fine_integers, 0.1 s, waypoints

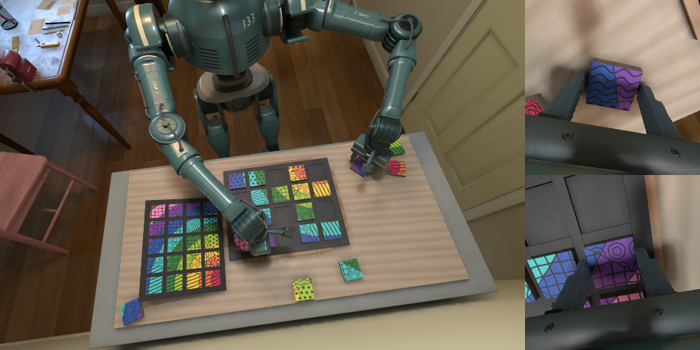R 629 -47 41, 2 16 -99, 99 -15 0, 53. L 482 339 32, 1 1 -100, -83 -55 -1, 63. Base. Camera 768 -62 820, -40 7 -91, 27 96 -4
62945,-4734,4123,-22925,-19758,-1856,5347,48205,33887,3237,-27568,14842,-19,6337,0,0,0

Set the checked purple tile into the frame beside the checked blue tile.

62935,-4731,3981,-23030,-19672,-1905,4836,48249,33956,3254,-27456,15030,-81,6337,-22,-64,8
